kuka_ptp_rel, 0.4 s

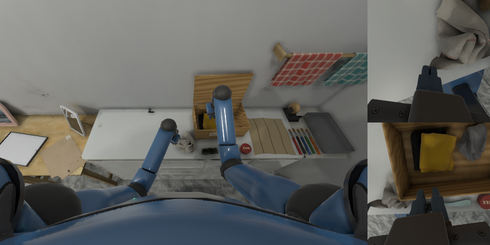R joints -7 19 102 -1 -112 -2, 559 -163 217, 16 0 -99, 15 -99 2, 14. L joints -22 5 97 -1 -96 -14, 461 67 83, 10 -2 -99, -59 -81 -4, 2. Torso joints 767. Base. Head 0 58. Camera 99 0 882, 53 0 -85, 0 -100 0

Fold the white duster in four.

R: PTP_REL {A1 -1.63, A2 -2.61, A3 3.90, A4 0.23, A5 0.22, A6 -4.77}
L: PTP_REL {A1 1.90, A2 -1.04, A3 10.09, A4 -0.08, A5 -4.70, A6 3.34}
L: GRIP(3.3)
